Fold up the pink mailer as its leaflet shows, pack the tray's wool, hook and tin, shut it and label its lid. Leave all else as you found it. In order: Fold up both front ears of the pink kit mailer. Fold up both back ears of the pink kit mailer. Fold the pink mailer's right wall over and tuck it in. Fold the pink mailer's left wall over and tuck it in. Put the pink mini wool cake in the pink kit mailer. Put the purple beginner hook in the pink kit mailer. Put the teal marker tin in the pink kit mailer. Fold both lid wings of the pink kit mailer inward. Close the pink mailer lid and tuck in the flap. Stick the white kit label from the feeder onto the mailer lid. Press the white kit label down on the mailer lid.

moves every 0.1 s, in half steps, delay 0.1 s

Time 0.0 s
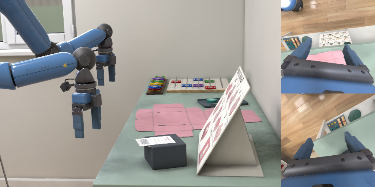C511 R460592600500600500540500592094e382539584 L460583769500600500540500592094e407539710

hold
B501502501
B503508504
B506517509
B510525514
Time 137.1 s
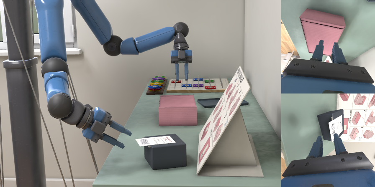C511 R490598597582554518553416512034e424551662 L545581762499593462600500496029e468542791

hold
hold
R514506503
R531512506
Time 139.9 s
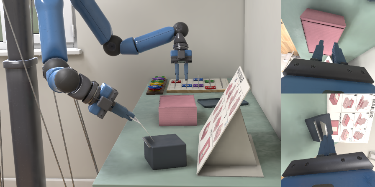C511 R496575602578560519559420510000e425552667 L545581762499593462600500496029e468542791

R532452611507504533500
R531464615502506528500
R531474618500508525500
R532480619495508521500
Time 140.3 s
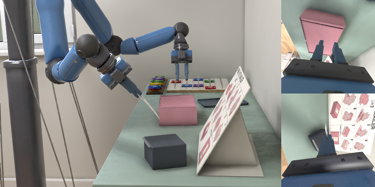C511 R502566627563576518577436504000e424554678 L545581762499593462600500496029e468542791

R535484619493510518500
R535486619491510517500
R532488619490510515500
R532490619491510511500
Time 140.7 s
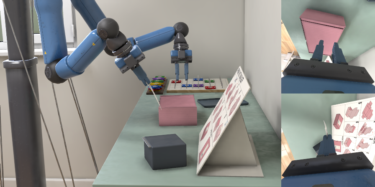C511 R510562653552585508585448501000e421554685 L545581762499593462600500496029e468542791

R532494619491508506500
R532496619492506497500
R533500621492506489500
R535502619490506484500
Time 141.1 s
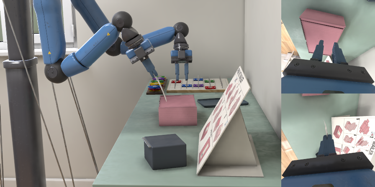C511 R517561679551586498586449499000e420554686 L545581762499593462600500496029e468542791

R533502621490506481500
R533504621493504479500
R535510619495502477500
R535516619496500473500
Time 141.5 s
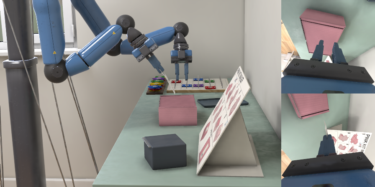C511 R524561705562578490578437499000e422554688 L545581762499593462600500496029e468542791

R533526618502498470500
R532534614506496469500
R529544599508494470500
R523552581509492475500
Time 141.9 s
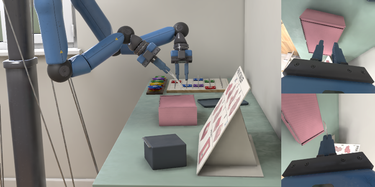C511 R531567730578562491562422499000e423554690 L545581762499593462600500496029e468542791

R516556548507494485500
R512554519503496494500
R507534504
hold
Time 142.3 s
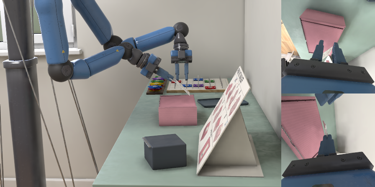C511 R534578739584555496554416498000e423554691 L545581762499593462600500496029e468542791

hold
hold
R504514499
R506528500
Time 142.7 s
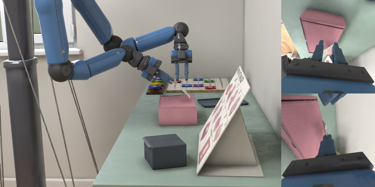C511 R534579739584555496554416498000e424554691 L545581762499593462600500496029e468542791

R499532501
R487532501 L499502496
R482532501 L499512473
R482530501 L498524446
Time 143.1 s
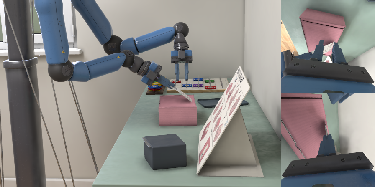C511 R533586740584555496555416498000e422554690 L545582761499593462600500496029e467543790

R482530501 L499536418
R486532500 L502546401
R489532500 L501546412
R492530500 L500542436
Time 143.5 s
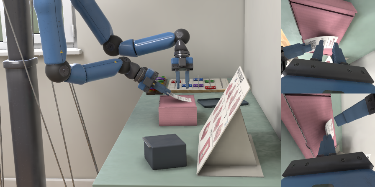C511 R530593740584555496555416498000e421554689 L545591743498593462600500496029e468541783

R494518500 L501540466
R497506500500500500512 L500536489
R499500501 L499522499
R501496501
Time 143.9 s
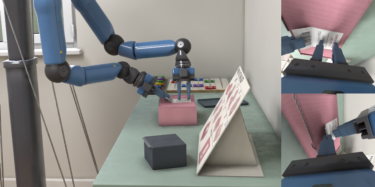C511 R529597740584554496554416498002e421554689 L545598737499593462600500496029e469540781

L499510501
R503496500
hold
R500498500
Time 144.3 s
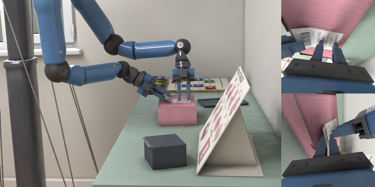C511 R529596740584554496554416498012e421554689 L545598737499593462600500496029e469540781

R484492501
R469484499
R462480492501498501500
R462480478500496503505
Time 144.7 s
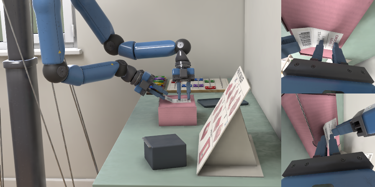C511 R524593740584555496555416498012e417554685 L545598737499592462600500496029e469540781

R466478447500492508500
R470476417498486513510 L497506500
R469474402498482516500 L487492501
R466472396498482516515 L473476501
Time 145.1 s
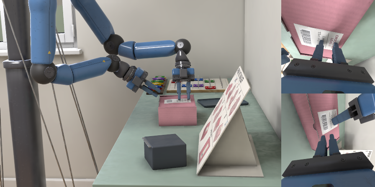C511 R516588726579561503561421503012e403553676 L545598737499593462600500496029e468541781

R464470396498482513500 L449472502
R463470402498482513518 L429484504
R472474422498484510500 L439502506
R481482446498488507500 L465514504
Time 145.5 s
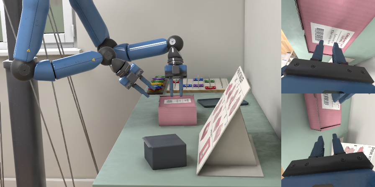C511 R509582704571569513568427512030e388549682 L533594737499593462600499496029e457547784

R493494470 L486524500
R500500489 L499530499
R501502499499500501500 L501520499
hold
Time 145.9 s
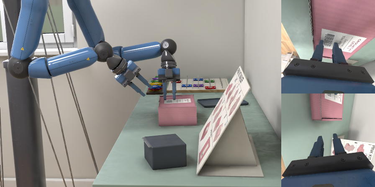C511 R507580698569571516569429515030e387549685 L530599737499593462600500496028e455548784

R500500500
hold
hold
hold
R501500499
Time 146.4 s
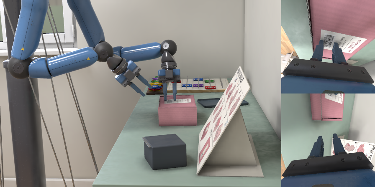C511 R507580698569571515569429516030e387549685 L530599737499593462600499496029e454548784

hold
R501500499
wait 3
L499482504
L498460516500502500509
